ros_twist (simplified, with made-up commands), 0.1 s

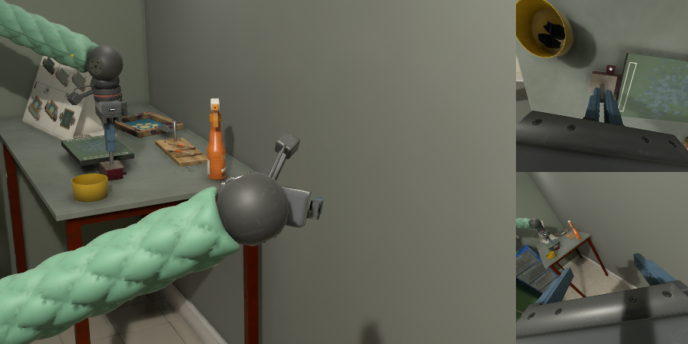R 817 -335 243, 34 90 -27, 91 -39 -13, 110. L 584 542 83, 0 0 -100, -16 99 0, 9. Base. Camera 584 -1394 639, 18 93 -31, 98 -19 -1

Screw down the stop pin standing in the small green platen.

right_twist: {linear: {x: 0.000, y: 0.000, z: 0.000}, angular: {x: 0.00, y: 0.00, z: 0.00}}
right_gripper: {position: 0.110}
left_twist: {linear: {x: -0.003, y: 0.000, z: 0.001}, angular: {x: 0.00, y: 0.00, z: 0.00}}
left_gripper: {position: 0.024}
cmd_vel: {linear: {x: 0.000, y: 0.000}, angular: {z: 0.00}}
